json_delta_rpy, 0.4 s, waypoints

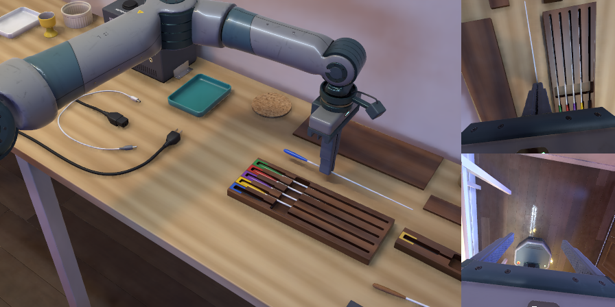R 633 11 242, 0 0 -100, 0 -100 0, 128. L 428 762 39, 0 -1 -100, 2 -100 1, 2. Camera 788 -46 859, -45 59 -67, 80 60 -1

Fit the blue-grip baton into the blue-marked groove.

{"right": {"position": {"x": 0.1, "y": 0.1, "z": 0.0}, "rotation": {"roll": 0.1, "pitch": -0.1, "yaw": 0.0}}, "left": {"position": {"x": -15.1, "y": -81.1, "z": 14.7}, "rotation": {"roll": -12.6, "pitch": -0.4, "yaw": 0.9}, "grip": 0.00}}
